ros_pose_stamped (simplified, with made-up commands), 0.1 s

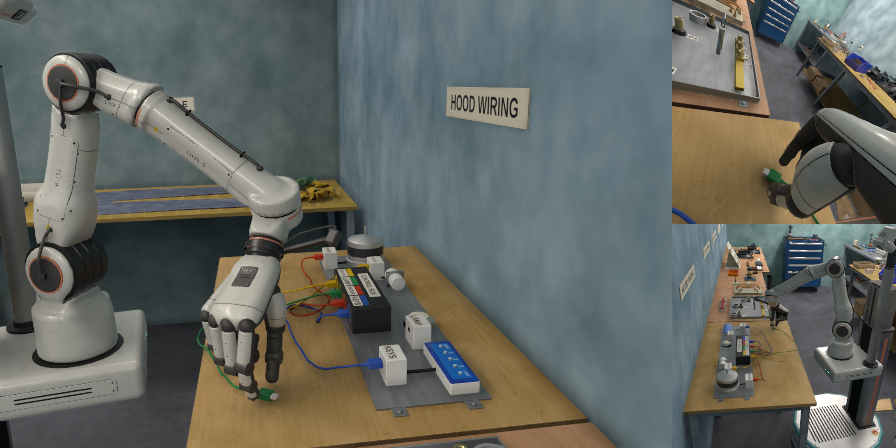R 376 -359 27, 6 -6 -100, -68 -74 0, 17, tips 21 41 177, 21 95 178, 9 62 105, -14 57 94, -30 55 84. Base. Camera 251 -1172 483, 29 93 -24, 95 -30 -2
pose: {position: {x: 0.3755, y: -0.3592, z: 0.0274}, orientation: {x: 0.931, y: -0.363, z: 0.039, w: 0.016}}
gripper: {position: 0.0165}
thumb: {thumb_x: 0.0214, thumb_y: 0.0405, thumb_z: 0.1768}
index: {index_x: 0.0213, index_y: 0.0952, index_z: 0.1783}
middle: {middle_x: 0.0086, middle_y: 0.0616, middle_z: 0.1049}
ring: {ring_x: -0.0139, ring_y: 0.0573, ring_z: 0.0939}
little: {little_x: -0.0300, little_y: 0.0552, little_z: 0.0844}
base: {forward: 0.0000, left: 0.0000, turn_left: 0.000}

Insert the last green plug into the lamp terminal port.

pose: {position: {x: 0.3755, y: -0.3595, z: 0.0224}, orientation: {x: 0.931, y: -0.363, z: 0.040, w: 0.016}}
gripper: {position: 0.0102}
thumb: {thumb_x: 0.0214, thumb_y: 0.0450, thumb_z: 0.1758}
index: {index_x: 0.0218, index_y: 0.0885, index_z: 0.1773}
middle: {middle_x: 0.0086, middle_y: 0.0617, middle_z: 0.1046}
ring: {ring_x: -0.0137, ring_y: 0.0569, ring_z: 0.0935}
little: {little_x: -0.0296, little_y: 0.0552, little_z: 0.0844}
